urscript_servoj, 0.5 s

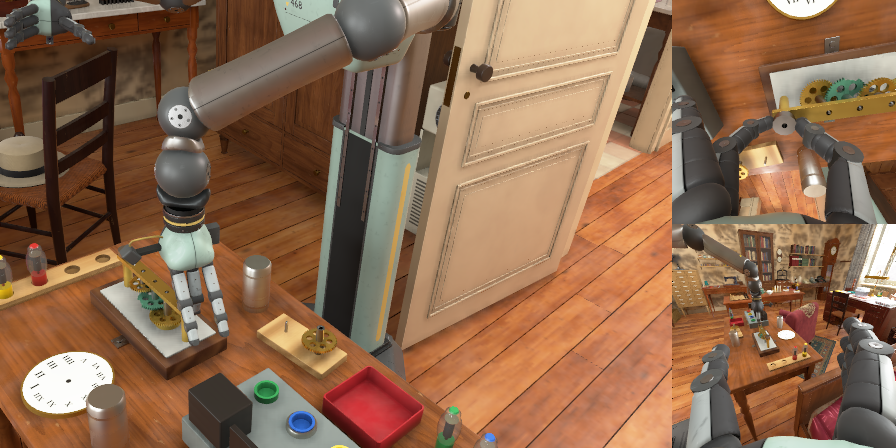R joints 5 59 12 91 -65 47 122, 536 -347 357, 41 91 -7, 91 -40 8, 126, tips 0 -75 145, 23 74 147, 0 74 147, -23 74 147. L joints 97 28 -128 70 -59 18 -148, 629 268 116, -1 0 -100, -23 -97 1, 21, tips 0 21 144, 23 -97 135, 0 -18 146, -23 -98 133. Torso joints 817. Base. Camera 1090 978 791, -64 -57 -52, -71 70 10
servoj([0.0824, 1.0374, 0.2135, 1.5911, -1.1355, 0.8122, 2.1208]) # right
rq_move(0) # right
set_thumb([0.000, -0.075, 0.145]) # right
set_index([0.023, 0.074, 0.147]) # right
set_middle([0.000, 0.074, 0.147]) # right
set_ring([-0.023, 0.074, 0.147]) # right
servoj([1.7015, 0.4808, -2.2359, 1.2294, -1.0246, 0.3076, -2.5836]) # left
rq_move(212) # left
set_thumb([0.000, 0.021, 0.144]) # left
set_index([0.023, -0.097, 0.135]) # left
set_middle([0.000, -0.018, 0.146]) # left
set_ring([-0.023, -0.098, 0.133]) # left
set_torso([0.817])
set_base([0.000, 0.000, 0.0000])

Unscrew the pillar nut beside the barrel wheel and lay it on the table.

servoj([1.5883, 0.5294, -1.9906, 1.1740, -1.1879, 0.1743, -1.6331]) # left
rq_move(242) # left
set_thumb([0.000, 0.003, 0.137]) # left
set_index([0.023, -0.085, 0.142]) # left
set_middle([0.000, 0.008, 0.134]) # left
set_ring([-0.023, -0.090, 0.140]) # left
set_base([0.000, 0.000, -0.0002])
